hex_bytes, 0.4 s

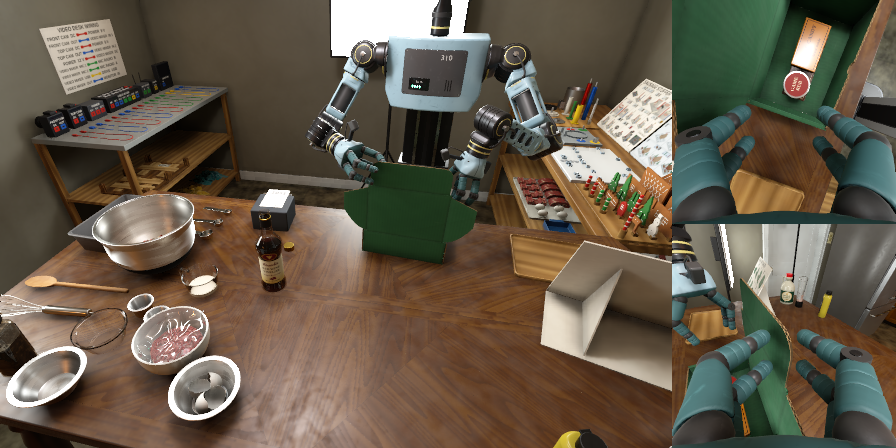R 101 424 855, 68 24 -69, -69 -10 -72, 26, tips 19 -21 131, 19 21 131, -19 21 131, -19 -21 131. L 321 512 871, -28 96 -4, -4 3 100, 65, tips 19 40 131, 19 -41 131, -19 -40 131, -19 40 131. Base. Camera 1581, -1 56 83, 100 1 0

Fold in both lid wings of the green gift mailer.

8047FA802800800800C568008008008008008008008008008008008007BD4446A2A879F8B786AF800800800800800800800800800800800800800800800
